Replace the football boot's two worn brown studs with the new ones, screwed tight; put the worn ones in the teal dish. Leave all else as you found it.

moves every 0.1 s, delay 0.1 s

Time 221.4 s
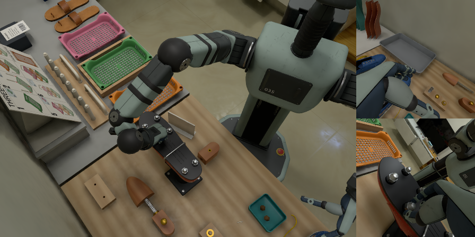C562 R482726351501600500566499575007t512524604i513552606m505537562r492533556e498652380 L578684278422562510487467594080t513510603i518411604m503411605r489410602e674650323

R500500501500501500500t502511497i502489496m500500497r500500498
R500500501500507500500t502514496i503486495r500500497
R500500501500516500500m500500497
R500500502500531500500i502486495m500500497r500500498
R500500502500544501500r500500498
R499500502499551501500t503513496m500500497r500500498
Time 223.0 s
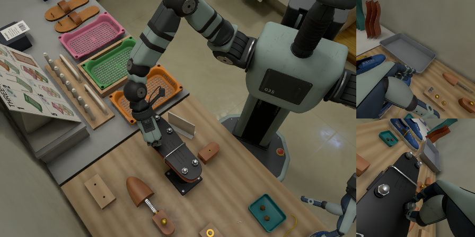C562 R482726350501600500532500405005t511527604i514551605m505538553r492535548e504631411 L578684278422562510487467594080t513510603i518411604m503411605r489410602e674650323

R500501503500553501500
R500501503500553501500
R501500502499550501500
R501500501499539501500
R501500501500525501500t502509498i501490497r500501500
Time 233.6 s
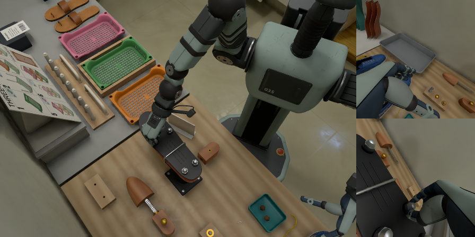C562 R482727350497600496434494425003t508528603i514550605m505538553r491536547e530623396 L578684278422562510486467594080t513510603i518411604m503411605r489410602e674650323

R501498501499546501500t511522491i503477489e530507481
R500497502499536501500e513506488
R501497502499526500500t515523491e504504492
R501497502499521500500e498503493
R501497502499519500500t517523490e496503494
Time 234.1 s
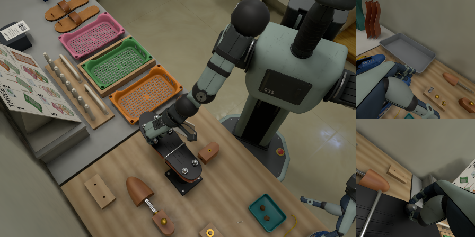C562 R482727350494600499402493481002t503529603i515549605m505538553r491536547e544626386 L578684278422562510487467594080t513510603i518411604m503411605r489410602e674650323

R502497502500512500500
Rt519523490
hold
Rt520523490
R501499502500500500500
hold
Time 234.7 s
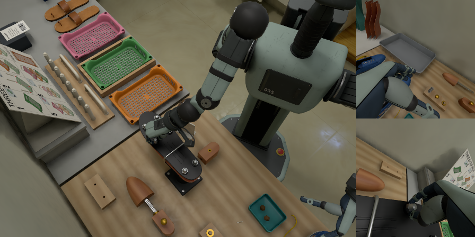C562 R481727350493600500401493491001t504529603i516549605m505538553r491536547e543627385 L578684278422562510487467594080t513510603i518411604m503411605r489410602e674650323

hold
hold
R500499501500500500500
hold
hold
hold
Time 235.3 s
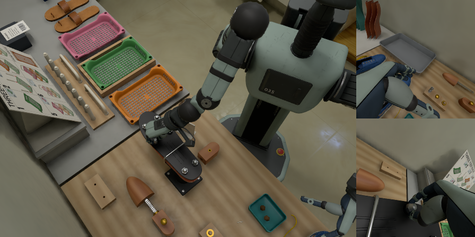C562 R481727350492600499401492490002t504529603i516549605m505538553r491536547e543627385 L578684278422562510487467594080t513510603i518411604m503411605r489410602e674650323

R501498501500497499500t516522491i502479490
R501497502500494499500t509510498i500491497
R501497502500489499500t501500500i501500500
R501497502500484500500t500499500i501500500
R501498502500481500500i500500499
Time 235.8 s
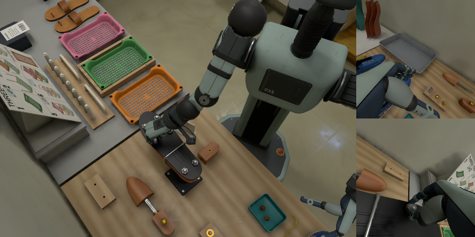C562 R482727350494600499403493478004t503528603i516550606m505538553r491536547e541625389 L578684278422562511487467594080t513510603i518411604m503411605r489410602e674650323

R500499502501481499500t501499500i500500499
R499500502502485496500t501498500i500501500
R498500502503489494500t502494500i500505500m500500501r500499501
R499499501502494495500t505491501i499510500m500499505r500499504
Rt506491501i498510500r501498505
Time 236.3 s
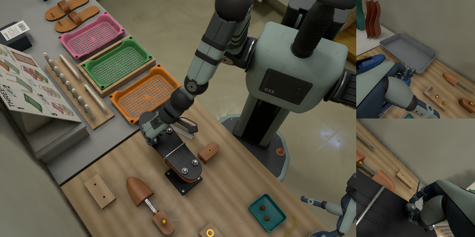C562 R482726351500600500412499453010t505524603i516555605m505538553r491535547e532623397 L578684278422562510487467594080t513510603i518411604m503411605r489410602e674650323

R500499501t506494501i498506500m500500505r501498505
Ri498502500m500500505r500499505
R500498501
R500489501t501495500i499504500m500499503
R499479502t501495500i499505500
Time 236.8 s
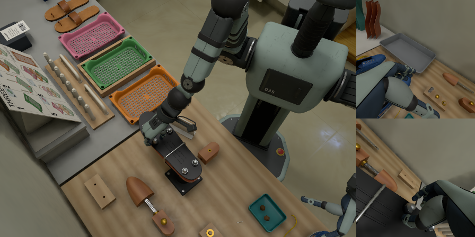C562 R482726350501600500412501452021t511516604i513563605m505537561r491533555e533622398 L578684278422562510487467594080t513510603i518411604m503411605r489410602e674650323

R497472504500500502500r500500501
R494470506499501503500e527495507
R485469511497501506500i500501500e542499493
R470468519495501510500e534502490
R457468527493501514500e513501496
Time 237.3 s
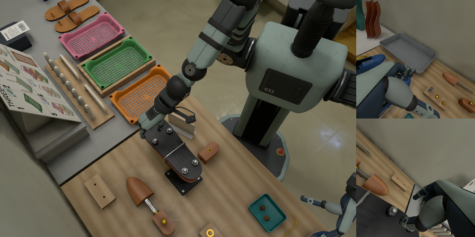C562 R478713353496600498412495453027t512512604i512567605m505536562r491533556e544620401 L578684279422562510487467594080t513510603i518411604m503411605r489410602e674650323

R451470532491501516500e496499503
R451472532491501515500e487498506
R455474530493501513500e485500502
R461477525494501511500e486502494
R469481520496501509500e487504489
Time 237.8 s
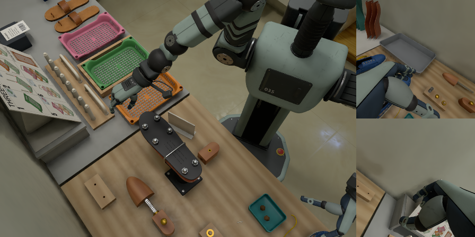C562 R452696368469594484417465457028t512511604i512567605m505536562r491533556e542620401 L578684279422562510487467594080t513510603i518411604m503411605r489410602e674650323

R478486514e490503490
R489493507499500502500e494502494
hold
hold
R501499501
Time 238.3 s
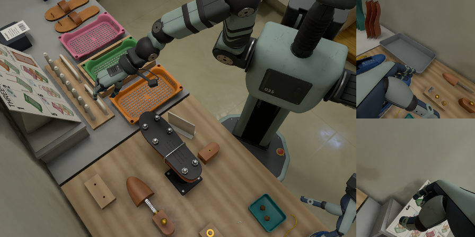C562 R444692372463591482419459459028t512511604i512567605m505536562r491533556e540621399 L578684278422562510487467594080t513510603i518411604m503411605r489410602e674650323

hold
hold
R500499500
hold
hold
hold
